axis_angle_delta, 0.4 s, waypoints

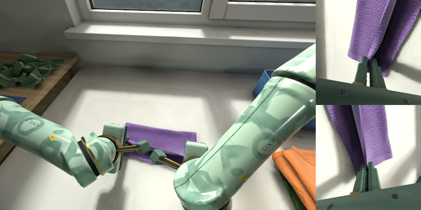R 437 -63 36, 63 -5 -78, 78 -5 63, 3. L 468 136 37, 63 -3 -78, -77 6 -63, 7. Base. Head 6 46. Camera 228 8 460, 69 7 -72, 10 -99 0

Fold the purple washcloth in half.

right position: -0.3 -0.1 -0.5; rotation: -0.57 -0.79 -0.23 0.3; gripper: 0.0
left position: -0.2 0.0 -0.6; rotation: 0.62 -0.77 0.14 0.2; gripper: 0.6
base: 0.0 0.0 0.0
head: 0.1 -0.1
